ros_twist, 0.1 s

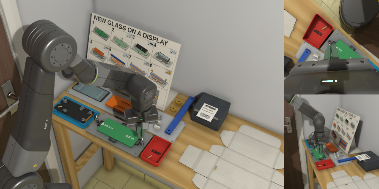R 312 -371 73, 0 1 -100, -20 98 1, 3. Camera -493 -339 1051, 72 -3 -69, -2 -100 2

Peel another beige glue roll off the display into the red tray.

twist: {linear: {x: -0.132, y: -0.168, z: -0.092}, angular: {x: 0.00, y: 0.03, z: 0.27}}
gripper: {position: 0.000}
